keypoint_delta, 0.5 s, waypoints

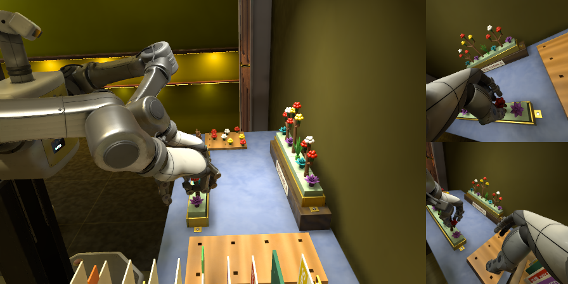R -73 356 531, -6 94 33, 91 -8 40, 69, tips 12 9 134, 26 93 136, 7 93 135, -11 43 71. L -76 448 747, -2 100 4, -89 0 -46, 26, tips 15 -29 134, 26 -73 136, 6 -70 134, -11 -46 62. Base. Camera 586, -2 42 91, 100 5 0

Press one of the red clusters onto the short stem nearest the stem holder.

R500500500496501498504500502t500500500i500500500m500500500r500501499 L500492504510501491500501490t500499500i500502500m500499500r500502508 B500500500
